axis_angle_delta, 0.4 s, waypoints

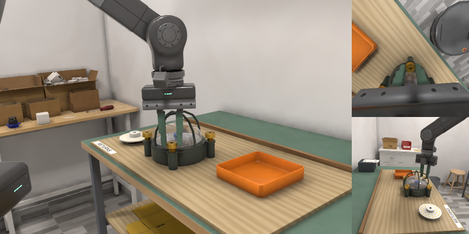R 542 66 78, 0 0 -100, -100 -3 0, 23. Camera 616 -608 298, -9 97 -24, 100 8 -5

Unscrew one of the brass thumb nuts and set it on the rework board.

position: 0.0 0.0 0.0; rotation: 0.00 0.00 1.00 54.6; gripper: 0.0
